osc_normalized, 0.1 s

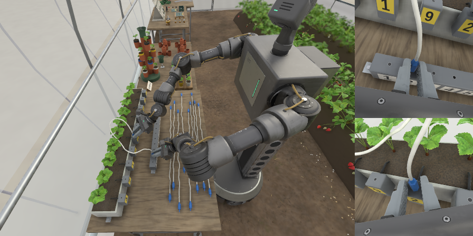R 741 63 120, 75 32 -57, 39 -92 0, 23. L 625 166 61, 82 -2 -58, -2 -100 1, 12. Base. Camera 474 627 884, 1 -66 -75, -100 3 -4

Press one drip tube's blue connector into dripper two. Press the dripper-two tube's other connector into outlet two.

[0.000, 0.000, 0.000, 0.000, 0.000, 0.000, 0.58, -0.001, 0.000, 0.018, -0.009, -0.012, 0.008, 1.00, 0.000, 0.000, 0.000]
